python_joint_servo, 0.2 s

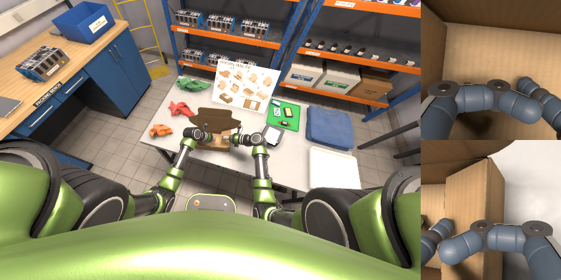R joints 0 -6 99 57 -73 71, 521 -98 57, 46 24 -86, 7 -97 -23, 22, tips 0 -45 145, 12 -22 97, -12 11 147. L joints -15 -1 94 33 -67 89, 525 64 24, 38 6 -92, -2 -100 -8, 18, tips 0 34 146, 12 21 98, -12 -23 148. Torso joints 707. Base. Camera 91 4 872, 45 3 -89, 6 -100 0
right.servo_j([-0.005, -0.099, 1.720, 0.994, -1.280, 1.244])
right.gripper.move(0.022)
right.move_thumb(0.000, -0.045, 0.145)
right.move_index(0.012, -0.022, 0.097)
right.move_middle(-0.012, 0.011, 0.147)
left.servo_j([-0.269, -0.016, 1.641, 0.569, -1.175, 1.560])
left.gripper.move(0.018)
left.move_thumb(0.000, 0.034, 0.146)
left.move_index(0.012, 0.021, 0.098)
left.move_middle(-0.012, -0.023, 0.148)
torso.move(0.707)
base.move(0.000, 0.000, 0.000)

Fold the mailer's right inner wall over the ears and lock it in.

right.servo_j([-0.105, -0.112, 1.767, 0.800, -1.174, 1.384])
right.gripper.move(0.020)
right.move_index(0.012, -0.021, 0.098)
right.move_middle(-0.012, 0.008, 0.147)
left.servo_j([-0.266, -0.013, 1.608, 0.587, -1.156, 1.539])
left.gripper.move(0.022)
left.move_thumb(0.000, 0.040, 0.147)
left.move_middle(-0.012, -0.020, 0.149)
torso.move(0.706)
